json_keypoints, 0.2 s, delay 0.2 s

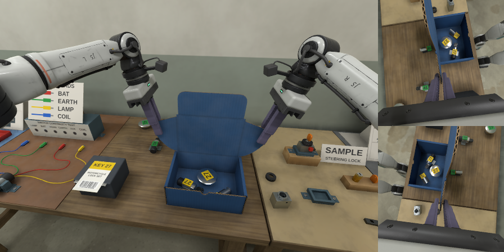R 615 -146 993, -1 26 -96, 100 1 0, 16. L 611 179 993, 0 -26 -97, -100 -1 0, 11. Base. Camera 158 13 1323, 82 12 -56, 15 -99 0
{"right": {"points": [615.9, -177.8, 1108.7, 597.3, -146.4, 993.0, 633.0, -146.0, 992.9]}, "left": {"points": [611.3, 209.7, 1108.7, 596.1, 178.8, 992.7, 626.8, 179.1, 992.7]}, "base": [0.0, 0.0, 0.000]}

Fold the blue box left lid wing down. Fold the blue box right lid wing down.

{"right": {"points": [613.9, -176.9, 1108.7, 603.9, -145.2, 993.0, 623.9, -145.5, 992.9]}, "left": {"points": [608.5, 209.4, 1108.7, 599.5, 178.3, 992.7, 619.5, 179.0, 992.7]}}
